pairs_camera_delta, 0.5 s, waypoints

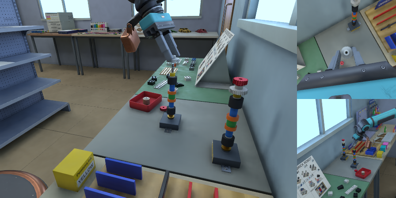R 71 -131 530, 45 89 11, -53 37 -76, 37. Camera 351, -2 -90 -43

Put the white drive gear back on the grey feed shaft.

position x=+1 y=+9 z=+5 rotation rx=+0.1 ry=-0.1 rz=-0.2 grip=-4
